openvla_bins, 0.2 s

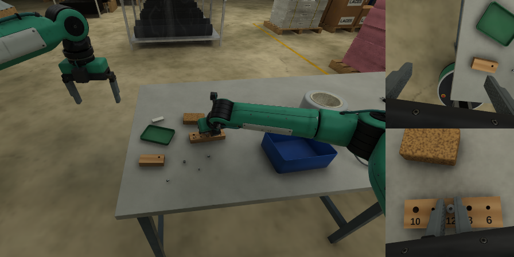R 59 8 775, -16 27 95, 96 -20 22, 13. L -295 -92 572, 0 74 67, 100 -3 3, 110. Camera 1411, 0 -74 -67

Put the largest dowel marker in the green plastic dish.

128 127 127 128 128 128 20 128 128 128 128 128 128 255
